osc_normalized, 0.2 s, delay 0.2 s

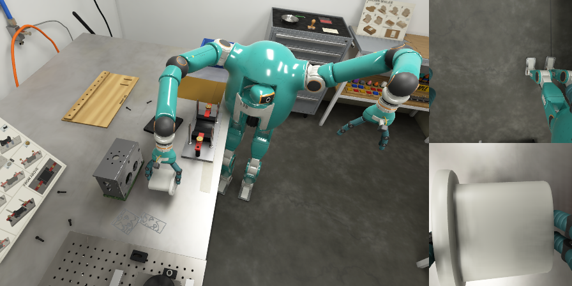R 680 -217 980, 27 5 -96, 18 -98 0, 97, tips 0 -59 146, 12 55 147, -12 54 147. L 352 436 1193, 0 0 -100, 0 -100 0, 126, tips 0 75 145, 12 -74 147, -12 -74 147. Base. Camera 1124 103 1804, -64 -18 -75, -36 93 8

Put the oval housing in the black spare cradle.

[-0.123, 0.060, 0.235, -0.012, -0.005, 0.023, -0.30, 0.000, 0.000, 0.000, 0.000, 0.000, 0.000, 0.000, 0.000, 0.000, 0.000, 0.000, 0.000, 0.000, 0.000, 0.000, -1.00, 0.000, 0.000, 0.000, 0.000, 0.000, 0.000, 0.000, 0.000, 0.000, 0.000, 0.000, 0.000]
